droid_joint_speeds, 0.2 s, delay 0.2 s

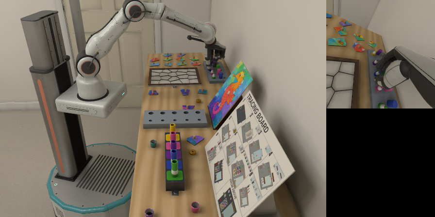R joints -30 39 77 29 51 -86, 629 466 57, 1 4 -100, 23 97 4, 29, tips 21 41 176, 34 92 178, 9 92 178, -14 57 94, -30 55 85. Torso joints 435. Base. Camera 833 -1225 766, -25 82 -52, 96 28 -2

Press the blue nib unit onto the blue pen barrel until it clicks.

[0.00, 0.02, 0.00, 0.02, -0.01, -0.01, 0.78, 0.000, 0.000, 0.000, 0.000, 0.000, 0.000, 0.000, 0.000, 0.000, 0.000, 0.000, 0.000, 0.000, 0.000, 0.000, 0.000, 0.000, 0.000, 0.00]
